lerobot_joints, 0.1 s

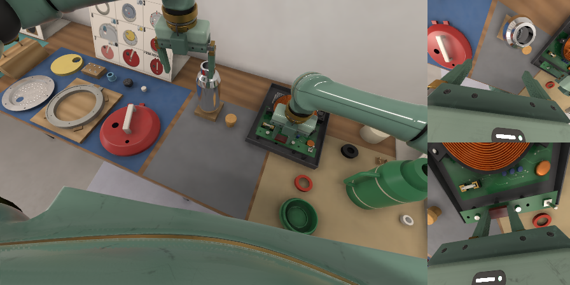R joints 71 34 -88 96 98 -97 108, 453 -154 68, -1 0 -100, -27 -96 1, 37. L joints 97 33 -91 94 127 -110 96, 499 151 251, 0 0 -100, 0 -100 0, 110. Torso joints 369. Base. Camera 119 12 586, 46 9 -88, 18 -98 0
{"right_j1.pos": 70.9, "right_j2.pos": 34.2, "right_j3.pos": -88.1, "right_j4.pos": 96.0, "right_j5.pos": 98.4, "right_j6.pos": -97.1, "right_j7.pos": 108.4, "right_grip.pos": 33, "left_j1.pos": 97.4, "left_j2.pos": 33.1, "left_j3.pos": -90.6, "left_j4.pos": 93.7, "left_j5.pos": 127.1, "left_j6.pos": -110.0, "left_j7.pos": 96.1, "left_grip.pos": 100, "t1.pos": 368.5, "forward.pos": 0.0, "left.pos": 0.0, "turn_left.pos": 0.0}

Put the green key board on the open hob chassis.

{"right_j1.pos": 70.5, "right_j2.pos": 34.1, "right_j3.pos": -88.2, "right_j4.pos": 95.7, "right_j5.pos": 97.9, "right_j6.pos": -96.7, "right_j7.pos": 108.1, "right_grip.pos": 0, "left_j1.pos": 97.4, "left_j2.pos": 33.1, "left_j3.pos": -90.6, "left_j4.pos": 93.7, "left_j5.pos": 127.1, "left_j6.pos": -110.0, "left_j7.pos": 96.1, "left_grip.pos": 100, "t1.pos": 368.5, "forward.pos": 0.0, "left.pos": 0.0, "turn_left.pos": 0.0}
